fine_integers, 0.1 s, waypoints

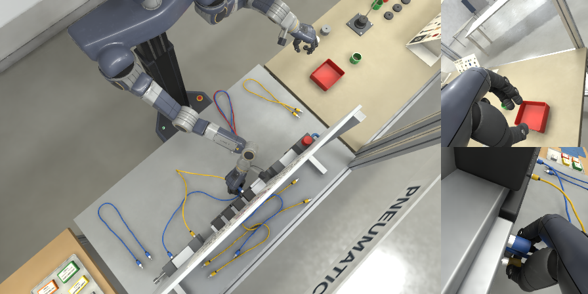R 657 -146 921, 35 -5 -94, -4 -100 3, 7, tips 10 37 123, 23 57 125, 5 61 126, -10 43 56, -22 42 51. L 409 452 1152, 17 12 -98, -77 -60 -21, 27, tips 15 -26 124, 23 -68 125, 6 -68 125, -10 -40 66, -22 -39 60. Base. Camera 672 -278 2173, -18 16 -97, 67 74 0
65682,-14589,92149,30504,-548,5521,721,1033,3675,12339,2329,5687,12516,534,6105,12578,-1038,4281,5583,-2189,4163,5065,40894,45176,115185,-26478,13020,-1428,2715,1488,-2583,12413,2334,-6796,12531,636,-6799,12518,-966,-4048,6571,-2157,-3929,6000,0,0,0

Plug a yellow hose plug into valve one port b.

65950,-14467,92183,30470,-497,5640,0,1790,6134,11283,2112,4420,11986,516,4666,11934,-1060,4312,5565,-2149,4161,5060,41068,45140,115149,-26481,13022,-1403,2685,1527,-2585,12382,2348,-6855,12498,633,-6877,12484,-967,-4055,6565,-2119,-3932,5914,96,4,0
